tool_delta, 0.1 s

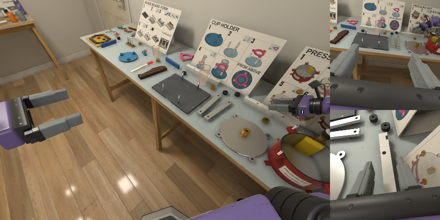R 511 482 454, -57 57 60, 73 0 69, 42. L -234 253 231, 75 20 64, 65 2 -76, 94. Base. Head -16 49. Camera 548, 0 75 66, 100 0 0

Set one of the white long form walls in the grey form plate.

R498500501500500500500 L500500500
